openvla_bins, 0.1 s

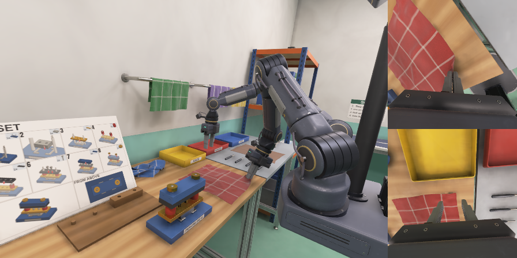R 78 87 1062, -9 98 20, 59 -11 80, 44. L 260 221 935, -42 90 13, 90 39 22, 2. Base. Camera 406, 9 -97 -20

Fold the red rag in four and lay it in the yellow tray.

128 128 128 128 128 128 103 128 128 128 128 128 129 42 128 128 128
